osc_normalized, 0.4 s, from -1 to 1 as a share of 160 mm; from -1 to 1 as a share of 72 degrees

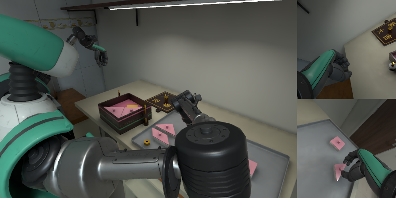R 491 -335 66, -1 0 -100, 22 -98 0, 24, tips 15 27 124, 24 66 125, 6 66 125, -10 40 66, -21 39 60. L 528 430 245, 1 -1 -100, -98 -18 -1, 18, tips 15 -30 124, 21 -63 125, 4 -63 125, -12 -64 121, -28 -65 109. Base. Camera 37 -533 529, 59 66 -46, 73 -68 -3

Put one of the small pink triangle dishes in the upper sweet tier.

[0.000, 0.000, -0.141, 0.001, -0.006, 0.000, 0.70, 0.000, 0.031, 0.000, 0.000, -0.025, 0.000, 0.000, -0.025, 0.000, 0.000, 0.000, 0.000, 0.000, 0.000, 0.000, 0.000, 0.000, 0.000, 0.000, 0.000, 0.000, 0.62, 0.000, 0.000, 0.000, 0.000, 0.000, 0.000, 0.000, 0.000, 0.000, 0.000, 0.000, 0.000, 0.000, 0.000, 0.000, 0.000, 0.000, 0.000]
